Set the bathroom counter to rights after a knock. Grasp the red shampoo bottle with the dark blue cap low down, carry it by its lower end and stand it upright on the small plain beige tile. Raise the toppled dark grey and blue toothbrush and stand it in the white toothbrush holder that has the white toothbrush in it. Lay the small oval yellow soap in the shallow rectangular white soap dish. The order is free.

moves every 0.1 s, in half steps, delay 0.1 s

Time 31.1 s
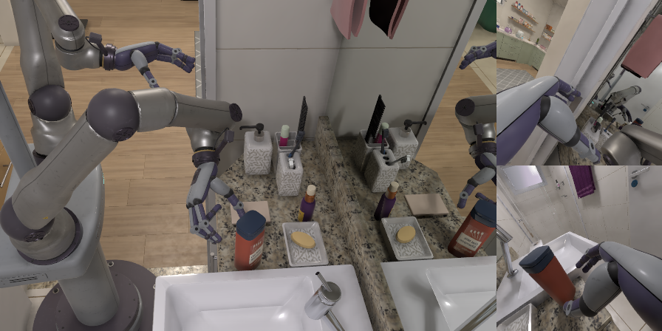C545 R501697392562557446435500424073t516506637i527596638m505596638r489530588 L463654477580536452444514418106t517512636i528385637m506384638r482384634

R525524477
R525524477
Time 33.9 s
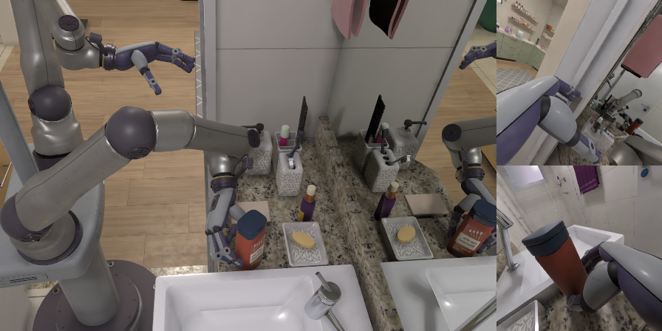C545 R511707382562558447435500424051t516519637i526587638m506586638r489528577 L463654477580536452444514418106t517512636i528385637m505384638r482384634

R501492502r500500495
R502484510500498500500
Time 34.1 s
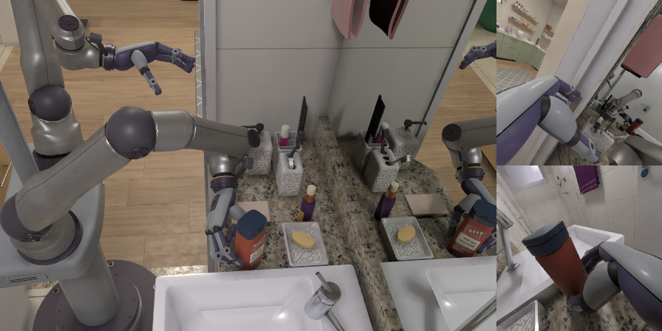C545 R511707382562558447435500424051t516519637i526587638m505586638r489527574 L463654477580536452444514418106t517512636i528385637m505384638r482384634

R502478521500492500500
R502476538500484500500
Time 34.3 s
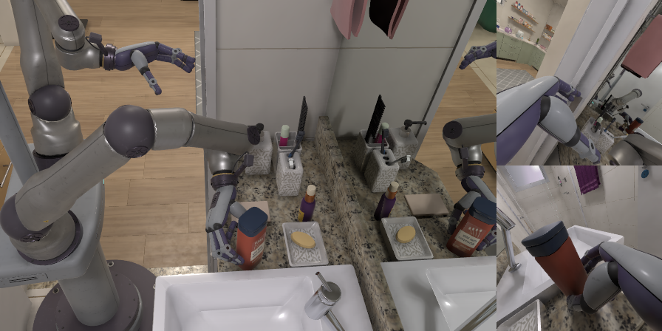C545 R511705384563558447436500424051t516519637i526587638m506586638r489528572 L463654477580536452444514418106t517512636i528385637m505384638r482384634

R503476557500476500500
R506484569499470498500
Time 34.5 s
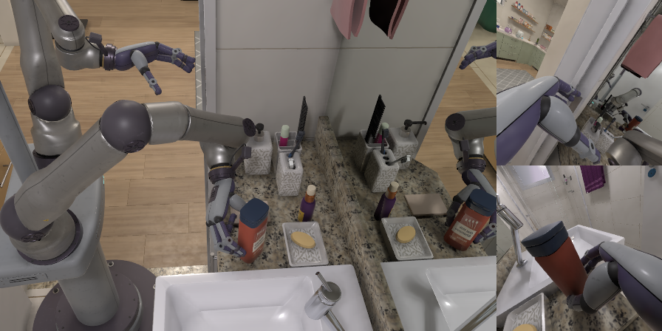C545 R512703388566558452441500419051t516519637i526587638m505586638r489528572 L463654477580536452444514418106t517512636i528385637m505384638r482384634

R508492574499466498500
R509498576500464500500
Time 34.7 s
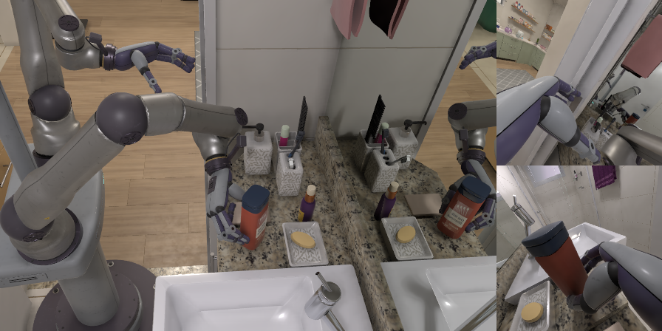C545 R513702397572557460451500413051t516519637i526587638m505586638r489528572 L463654477580536452444514418106t517512636i528385637m505384638r482384634

R505500576500466500500
R497500572500470500500
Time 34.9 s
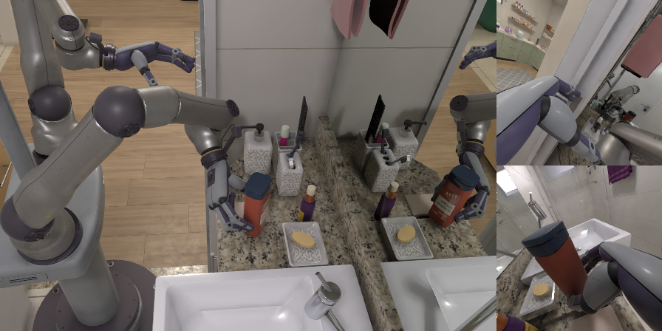C545 R514702405576557470464500407051t516519637i526587638m505586638r489528572 L463654477580536452444514418106t517512636i528385637m505384638r482384634

R489498565500474500500
R488496550500482500500
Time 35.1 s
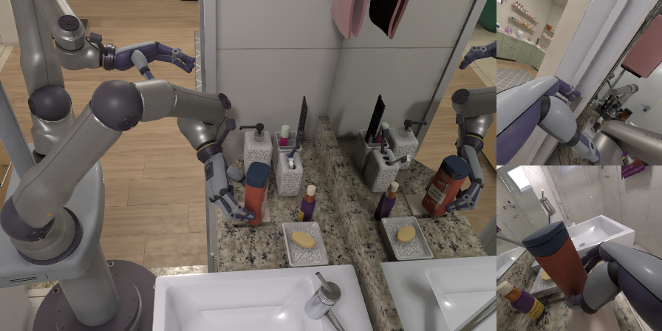C545 R514702413579557478474500404051t516519637i526587638m505586638r489528572 L463654477580536452444514418106t517512636i528385637m505384638r482384634

R489494532500490500500
R491496516500494500500
